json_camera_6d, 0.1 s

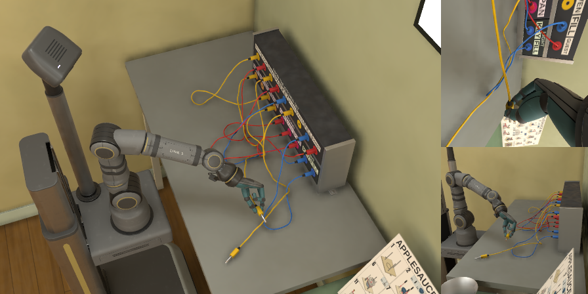R 115 190 1767, 25 96 9, 92 -27 29, 1, tips 12 30 105, 14 51 106, 5 37 53. Base. Camera 1580, -2 -64 -77
{"arm": {"position": [0.115, 0.190, 1.767], "rotation": [-0.308, -0.013, 0.951, 0.918, -0.268, 0.293], "gripper": 0.001, "thumb": [0.012, 0.030, 0.105], "index": [0.014, 0.051, 0.106], "middle": [0.005, 0.037, 0.053]}, "base": [0.000, 0.000, 0.000]}

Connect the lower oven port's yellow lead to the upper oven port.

{"arm": {"position": [0.121, 0.144, 1.769], "rotation": [-0.465, 0.071, 0.882, 0.807, -0.375, 0.456], "gripper": 0.000, "thumb": [0.014, 0.046, 0.099], "index": [0.016, 0.036, 0.100], "middle": [0.005, 0.037, 0.053]}, "base": [0.000, 0.000, 0.000]}
